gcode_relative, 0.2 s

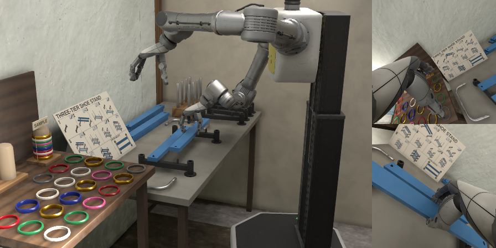R 465 -27 113, 1 0 -100, 97 -26 1, 39, tips 14 21 134, 26 77 135, 7 77 135, -11 47 60. L 595 322 434, 7 -2 -100, -97 25 -7, 104, tips 9 10 133, 25 -112 135, 6 -113 135, -11 -113 131. Base. Camera 355 2009 809, 6 -95 -31, -100 -7 0

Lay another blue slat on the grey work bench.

T1 G91 G1 X-6.1 Y1.5 Z-9.3 A0.0 B0.0 C0.0 S24.8
